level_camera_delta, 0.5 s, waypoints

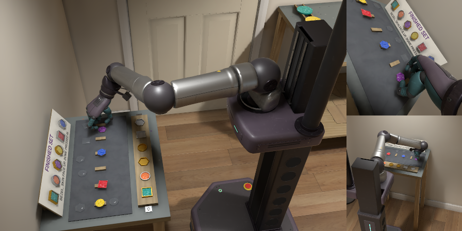R -299 1052 1014, 0 100 0, -76 0 -65, 19, tips 17 23 107, 17 71 108, 6 44 74, -10 40 66, -21 39 59. Base. Camera 1917, -1 70 71, 100 1 0

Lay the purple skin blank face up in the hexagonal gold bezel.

R500524500500501500501t500500500i500500500m500500499r500500500l500500500 B500500500
